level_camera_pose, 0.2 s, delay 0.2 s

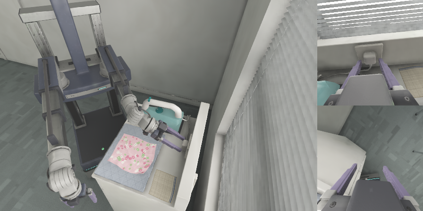R -302 808 235, 0 100 0, -98 0 -21, 80. L 108 679 440, 84 46 -29, -33 0 -94, 52. Camera 1546, 1 70 71, 100 -1 0
R424702309500600500402500479080 L527670360584546471467500406052

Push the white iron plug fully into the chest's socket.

L514670365
